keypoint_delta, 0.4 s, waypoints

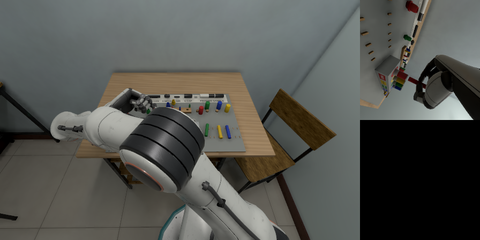R -88 467 414, 98 19 -6, 6 -2 100, 0, tips 25 52 155, 26 81 157, 9 64 89, -14 61 80, -31 59 73. Camera 1434, 0 78 63, 100 0 0

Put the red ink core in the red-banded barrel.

R500507500500503499500503499t501506498i501494497m500500500r500500500l501500500
